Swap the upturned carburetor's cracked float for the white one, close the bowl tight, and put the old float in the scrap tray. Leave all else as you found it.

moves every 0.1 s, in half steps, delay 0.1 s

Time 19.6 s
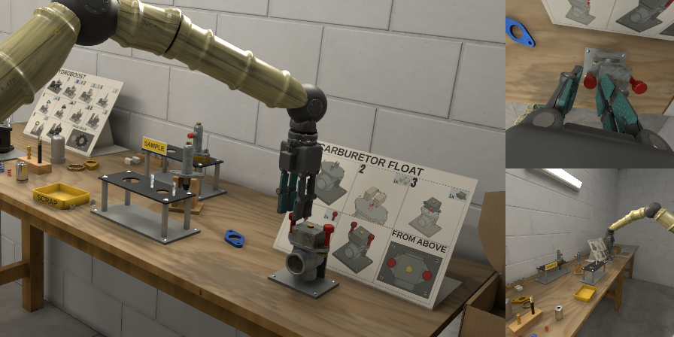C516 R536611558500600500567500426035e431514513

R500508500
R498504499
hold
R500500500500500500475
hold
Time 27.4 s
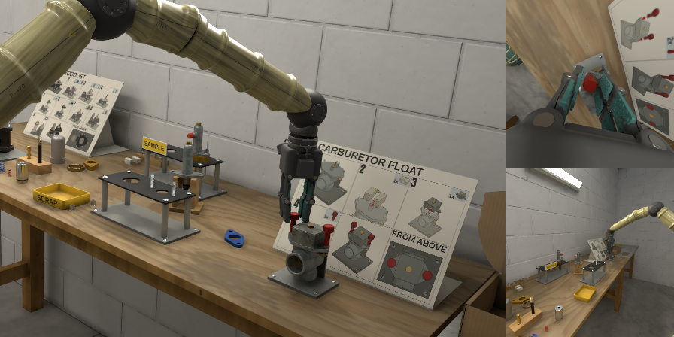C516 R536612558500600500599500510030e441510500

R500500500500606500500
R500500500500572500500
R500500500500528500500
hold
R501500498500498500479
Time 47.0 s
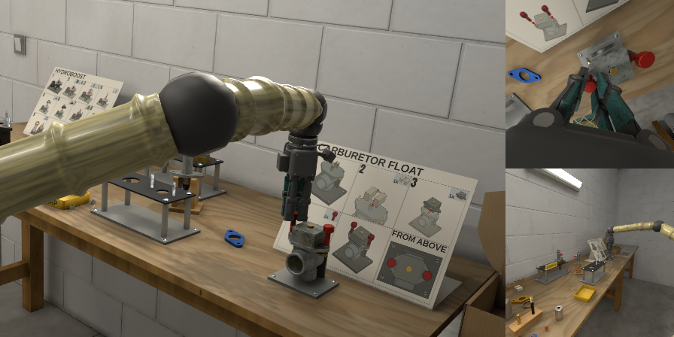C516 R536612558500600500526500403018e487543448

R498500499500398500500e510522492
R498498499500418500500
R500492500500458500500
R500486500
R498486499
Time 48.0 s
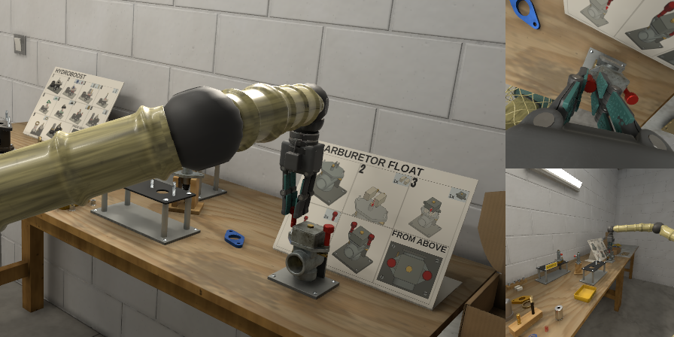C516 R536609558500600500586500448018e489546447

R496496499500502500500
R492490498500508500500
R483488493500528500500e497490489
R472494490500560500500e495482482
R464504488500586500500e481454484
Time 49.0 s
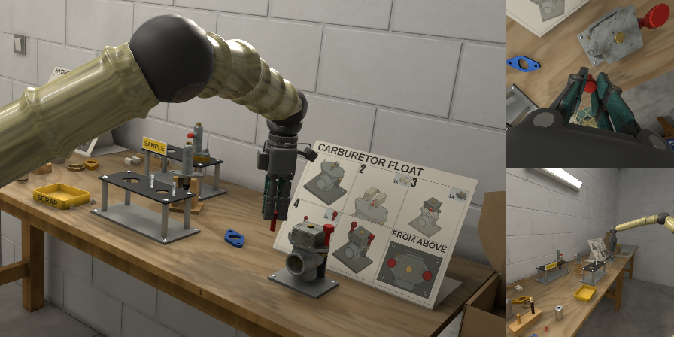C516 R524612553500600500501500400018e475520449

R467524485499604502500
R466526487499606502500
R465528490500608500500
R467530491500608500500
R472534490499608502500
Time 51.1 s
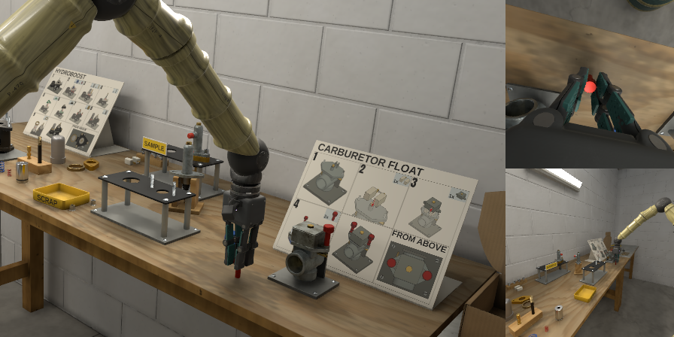C516 R508638547500600500426500567018e445501481

R500504500
R500502500
R498502499500500500516
hold
hold
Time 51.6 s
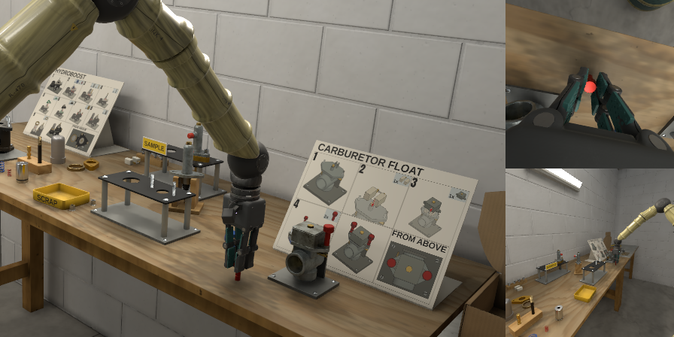C516 R508639546500600500426500567018e445502482

hold
hold
hold
hold
hold
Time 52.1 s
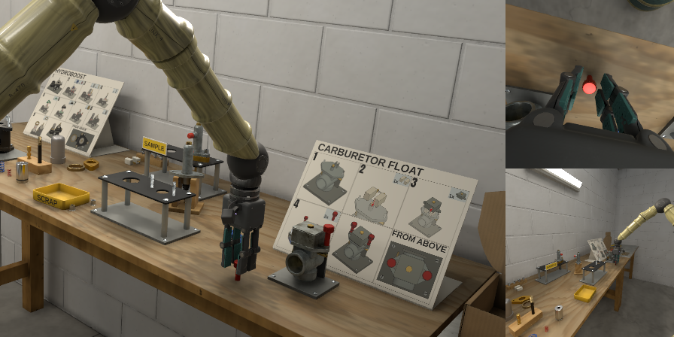C516 R508640546500600500426500567034e445502482

hold
hold
hold
R499484502
R500468500500504500500e494488486
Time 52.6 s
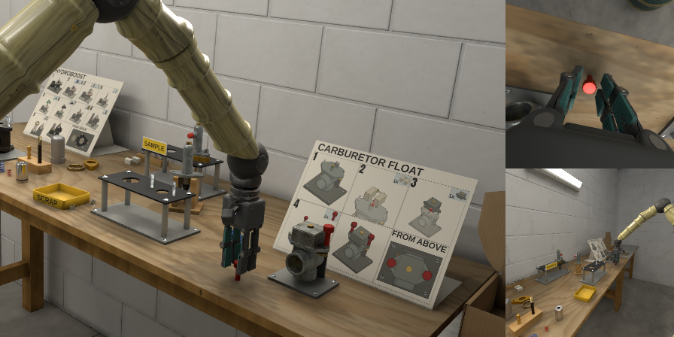C516 R508639546500600500426500567034e445502482

R502448501500520500500
R506438500499540502500
R515438500499568502500
R525442499500594500500
R534448499500606500500
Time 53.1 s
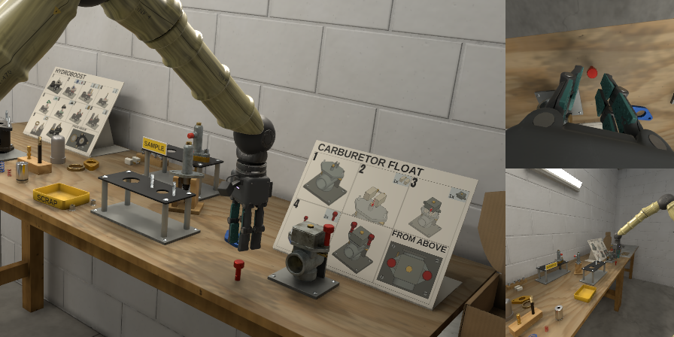C516 R511623546500600500469500595034e435495485

R540450499500606500500
R544454498500606500500
R549458497500606500500
R551462497500606500500
R553466496500606500500
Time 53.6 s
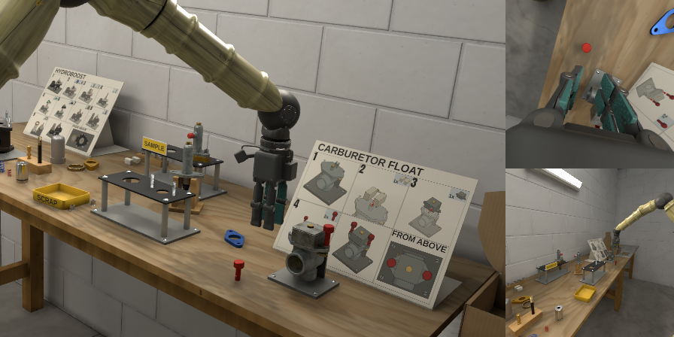C516 R522611546500600500557500582034e427498497

R555470497500608500500
R557470497500608500500
R557474497500606500500
R559478496500606500500
R561480496500606500500
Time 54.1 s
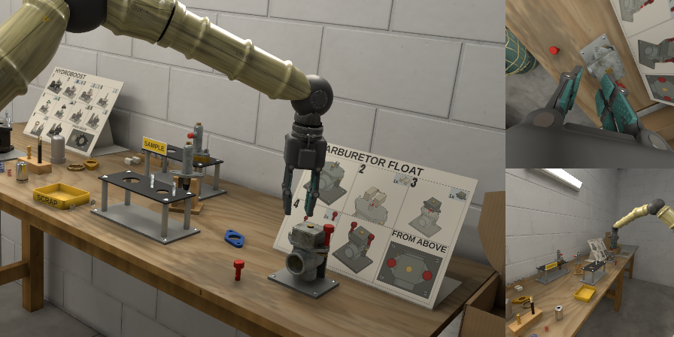C516 R538603545499600500600501494034e428508510

R561486496500604500500e536546518
R557496495499594498500e545534496
R549504495499576498500
R530514496500544500500
R511522499
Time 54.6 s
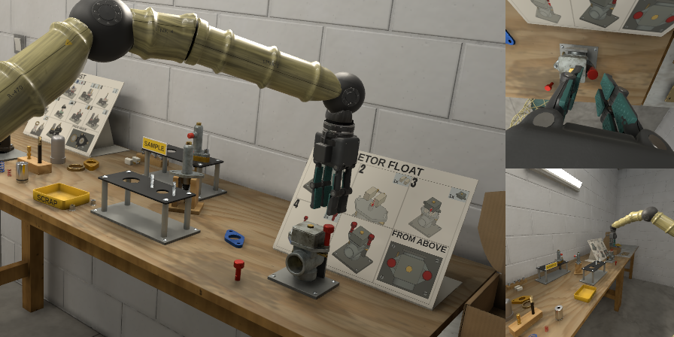C516 R553601544500600500562500421034e438520513

R500518500501502498500
R498510499
R498504499
hold
hold
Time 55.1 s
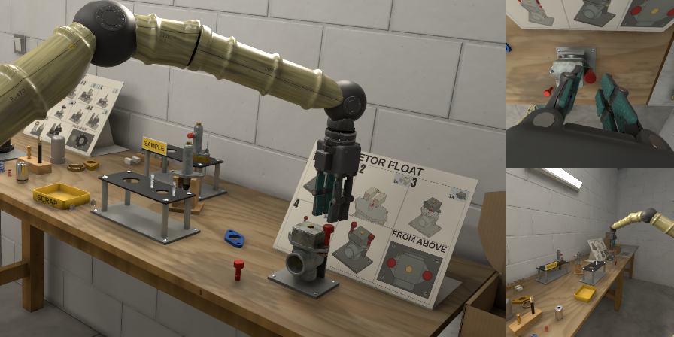C516 R554605544500600500559500420034e440522514

hold
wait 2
R500514500
R502528501
R502534501
R500528500
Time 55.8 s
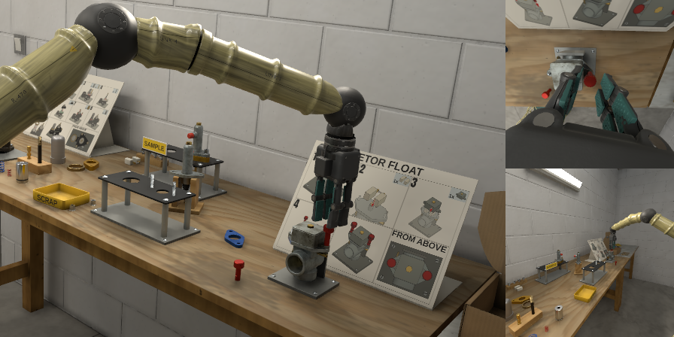C516 R554609544500600500559500420034e440523514

R498518499
R498508499
R500504500
hold
R500500500500500500476
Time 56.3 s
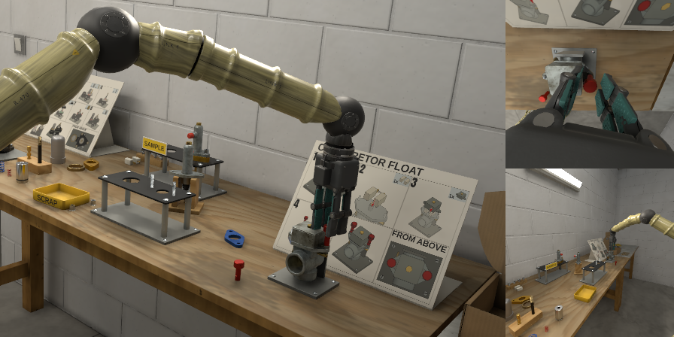C516 R554613544500600500559500420034e441525515

hold
hold
hold
hold
hold
R499498502500454500500
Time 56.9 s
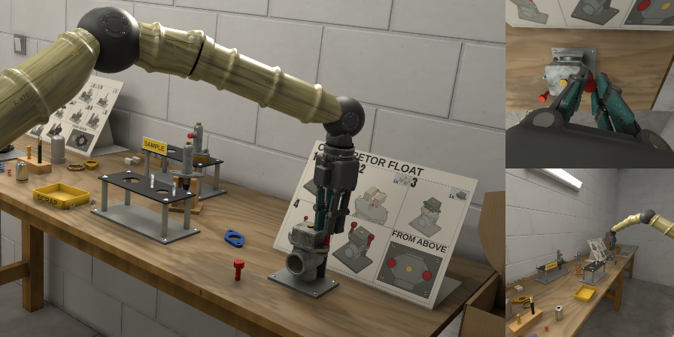C516 R554613544500600500559500420018e441525515

R499498502500410500500
R499498502500394500500
R499498502500392500500
R499498502500392500500
R499498502500392500500
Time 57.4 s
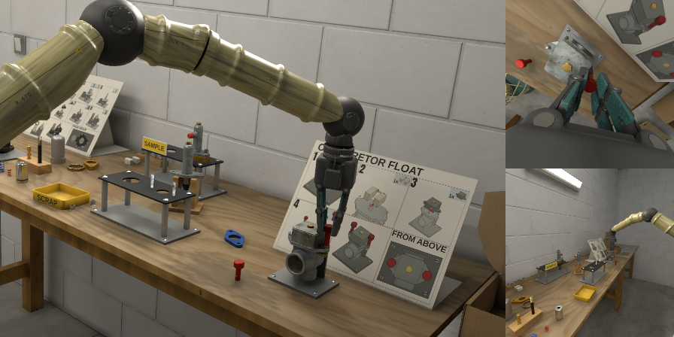C516 R554613544500600499598500482018e444520507

R499498502499394502500
R499498502499394502500
R499498502501392502500
R499498502501392502500
R499498502500394500500
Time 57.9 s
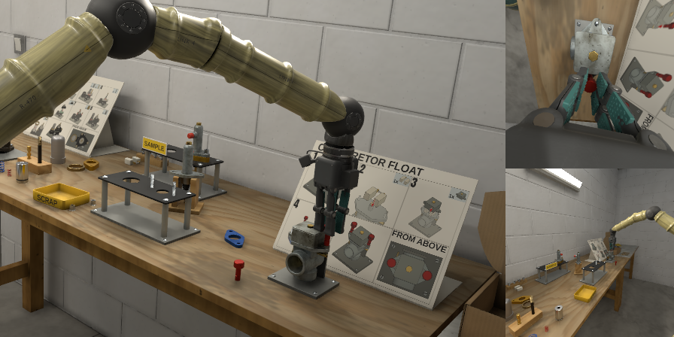C516 R554613544500600499566500575018e451516496

R499498502500394500500
R499498502500392500500
R499498502500392500500
R499498502499394502500
R499498502499394502500
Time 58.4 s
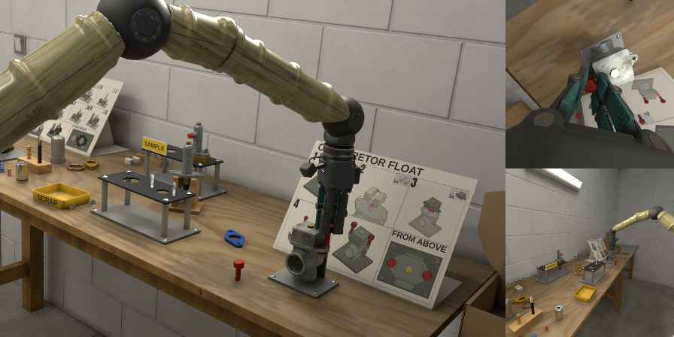C516 R554613544501600500470501595018e458515483

R499498502500392500500
R499498502502392501500
R499498502502394501500
R499498502500394500500
R499498502500392500500
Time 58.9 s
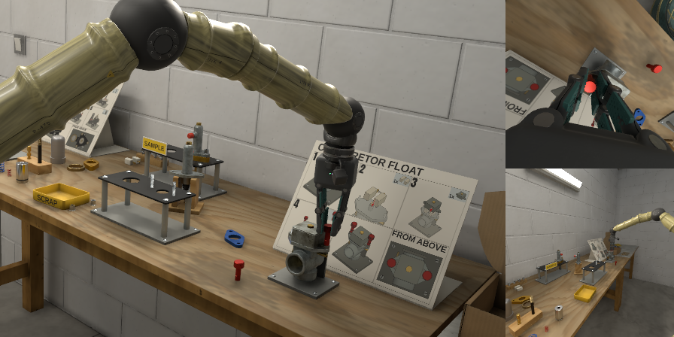C516 R554613544500600500403500524018e466517471

R499498502500392500500
R499498502500394500500
R499498502500394500500
R499498502500392500500
R499498502500392500500
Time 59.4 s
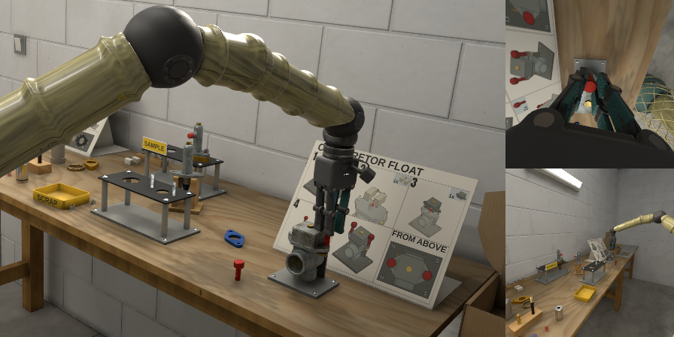C516 R554613544501600499429500430018e473522461

R499498502500394500500
R499498502500394500500
R499498502500392500500e527532470
R499498502500398500500
R499498502499430502500
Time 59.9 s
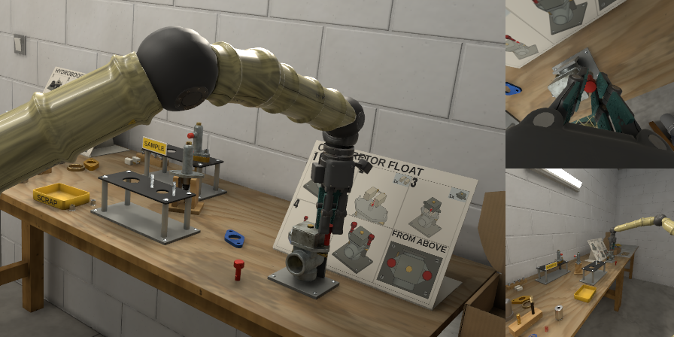C516 R554613544501600500524499403018e479529453

R499498502500462500500
R499498502500476500500
R499498502500478500500
R499498502500480500500
R499498502500480500500
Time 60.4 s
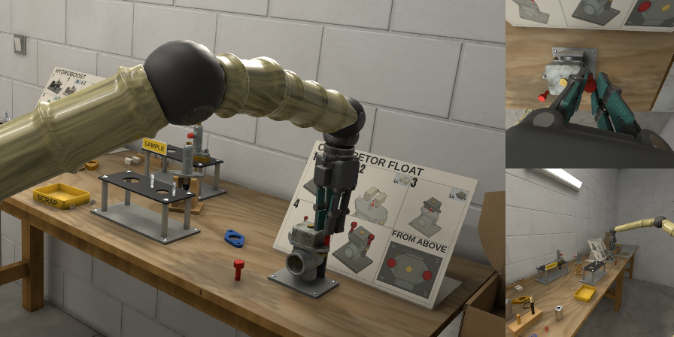C516 R554613544500600500562500422018e481532451

R499498502500478500500
R499498502500478500500e511516489
R496502505500478500500e531550471
R499500502500482500500e540576459
R500498500e527556470
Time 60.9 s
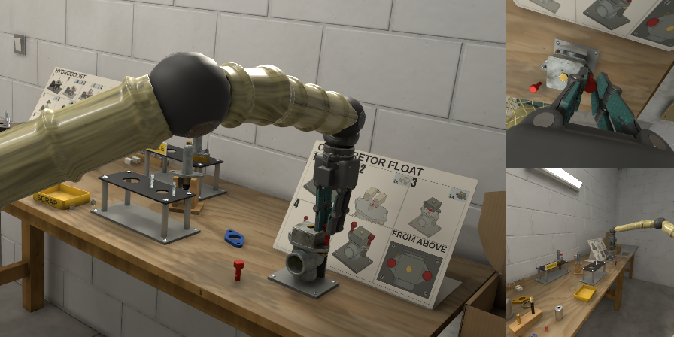C516 R554613544500600499577499437018e485537447

R500498500504498501500
hold
hold
R499496502500502500512
R500496500500508500500
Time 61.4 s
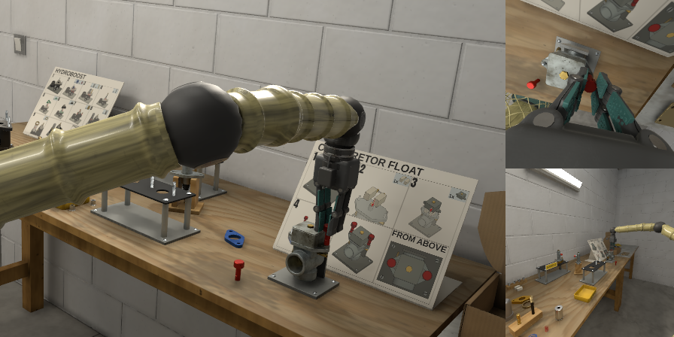C516 R554613544500600500580500440018e488544443

R500496500500544500500
R498500501502584501500e494486507
R498498501502602501500
R498500499499604502500
R498498499499604502500e490480512
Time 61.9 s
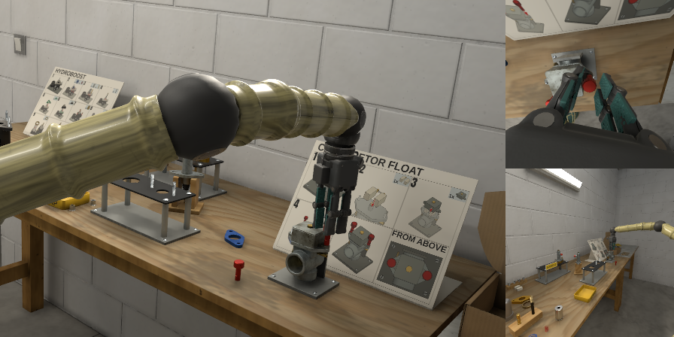C516 R554612544500600500539500408030e487541445

R498498501500604500500
R499500502500604500500
R500500500500604500500e488480513
R499498502500604500500
R498498501500602500500
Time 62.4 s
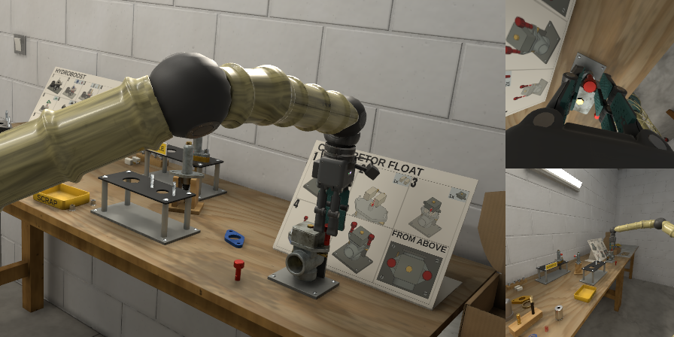C516 R554612544500600500443500418030e483535448

R498498499500604500500e483476516
R498498501500608500500
R500500500500608500500
R500500500500608500500e482476522
R498498501502608501500
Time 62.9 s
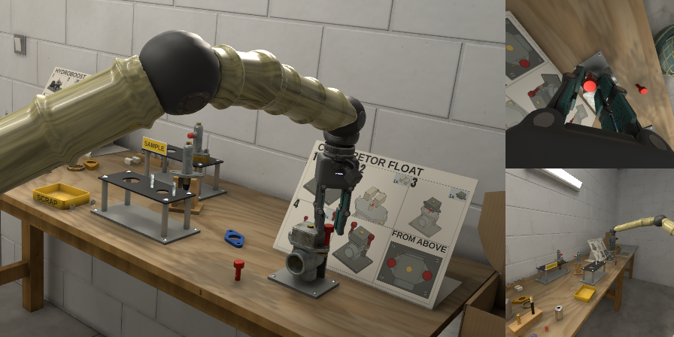C516 R554612544500600500401500515030e478527455

R498498499502610501500
R499498502500610500500e477478531
R499498502500608500500
R500500500500608500500
R498498499499610502500
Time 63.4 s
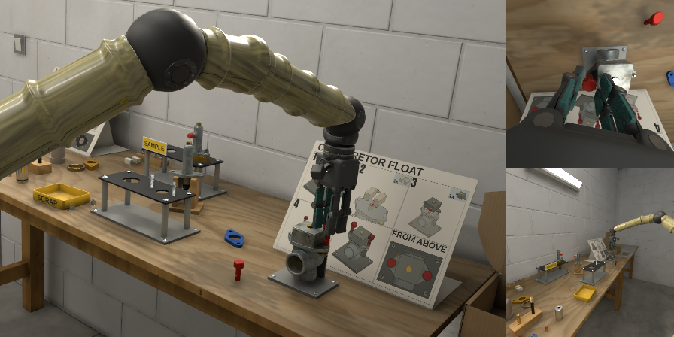C516 R554612544500600500454500589030e472522461

R498498499499610502500e476482535
R499500502500608500500
R500500500500608500500
R498500499500608500500
R499498502500608500500e472490540
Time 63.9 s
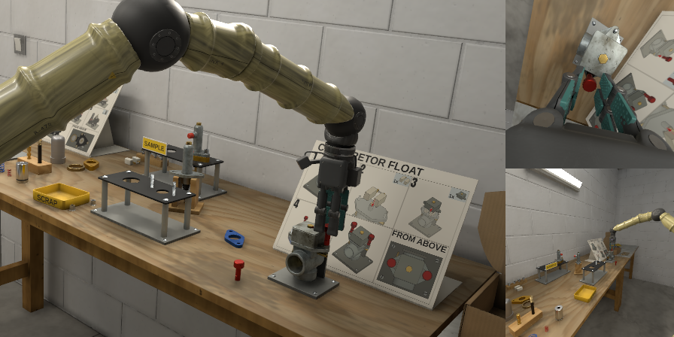C516 R554612544500600500554500584030e465517472

R499498502500608500500
R500500500500610500500
R498500499500610500500e471496544
R498500501500608500500
R500500500500608500500
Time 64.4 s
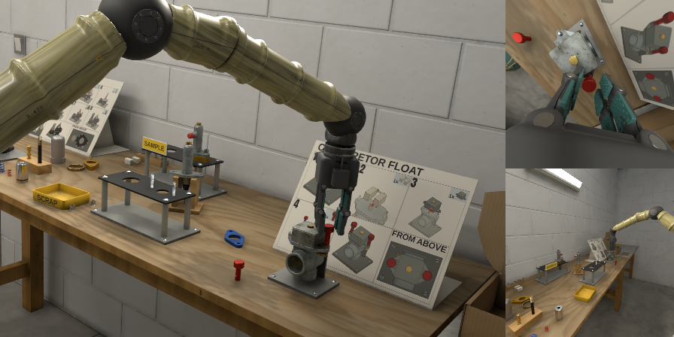C516 R554612544500600500600500495030e457515484

R500500500500584500500
R498498499500540500500
R498498499
hold
R500500500500498500480
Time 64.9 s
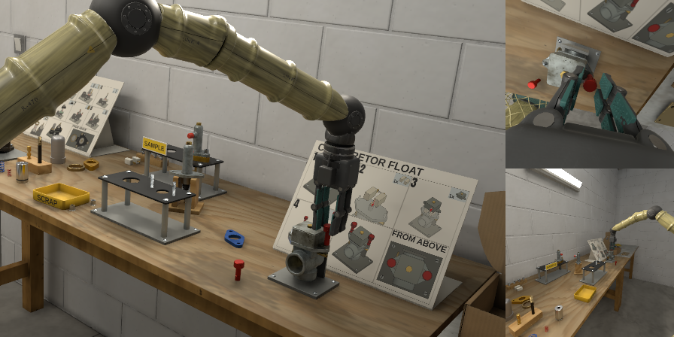C516 R554612544500600500580500440030e453515492

hold
R500500500
hold
hold
hold
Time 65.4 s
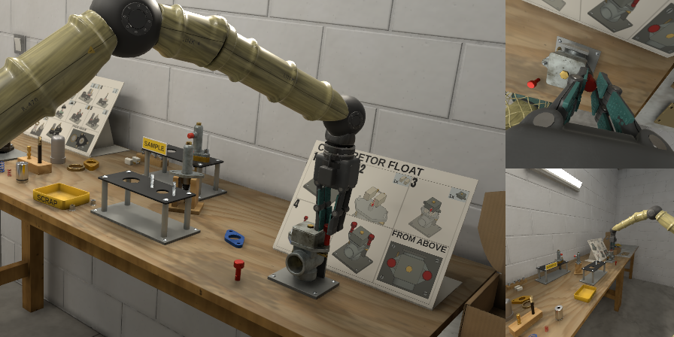C516 R554612544500600500581500441018e453515492

R500500500500476500500
R500500500500432500500e520496466
R500500500500400500500
R500500500500392500500
R499500502500392500500e530504450
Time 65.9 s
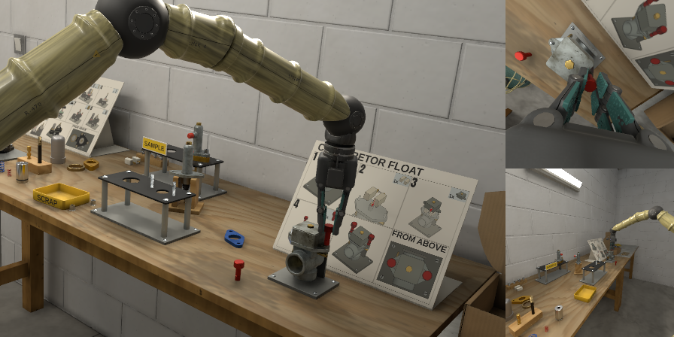C516 R554612544500600500600500492018e456514486

R499500502500390500500
R500500500500390500500
R500500500500392500500
R499500502500392500500e532514451
R499500502500390500500
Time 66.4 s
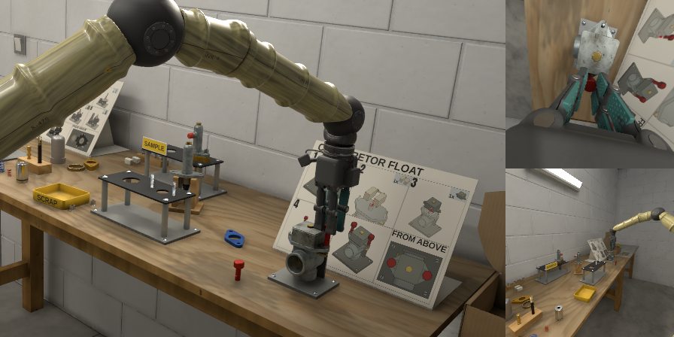C516 R554612544500600499557500582018e464516474

R500500500501390502500
R500500500499392502500
R499500502500392500500
R499500502500390500500e530524460
R499500502500390500500
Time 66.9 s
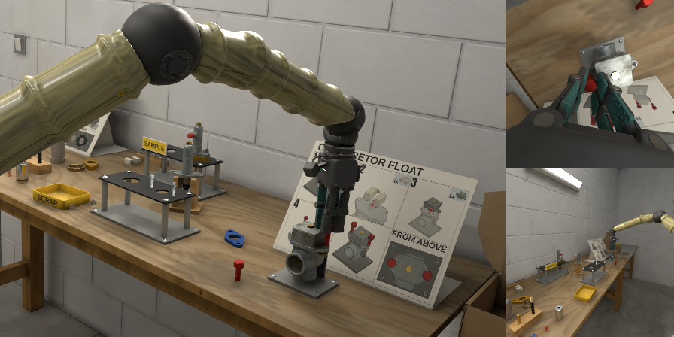C516 R554612544500600499457501590018e471521463

R500500500502392501500
R500500500500392500500
R500500500500392500500e523528471
R499500502500390500500
R500500500500390500500
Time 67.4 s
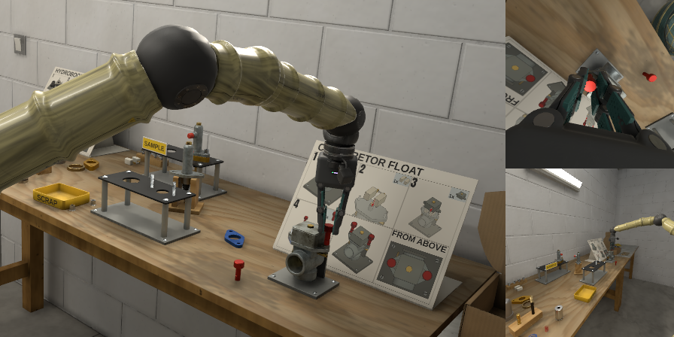C516 R554612544500600500400500508018e478527455

R499500502500392500500e521528477
R500500500500394500500
R500500500500396500500
R500500500500396500500e515526483
R500500500500396500500
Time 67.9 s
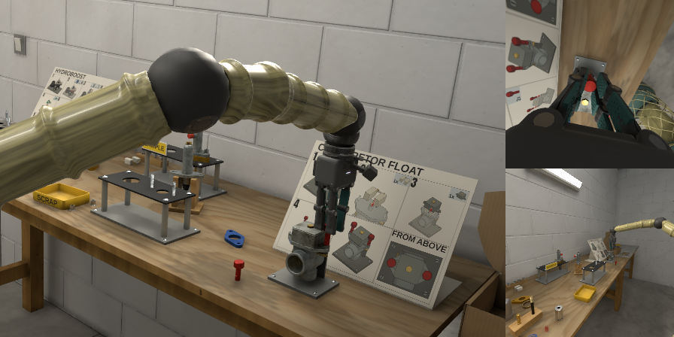C516 R554612544500600500441500419018e483534449

R500500500500398500500
R500500500500396500500e514526485
R500500500500396500500
R500500500500396500500e511526489
R499500502500396500500e522550481
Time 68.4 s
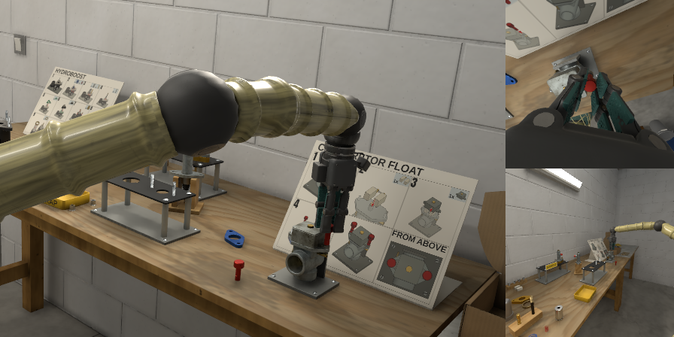C516 R554612544500600500535500406018e487541445

R499500502500404500500e530576473
R500500500500440500500
R500500500502480501500e508522492
hold
hold
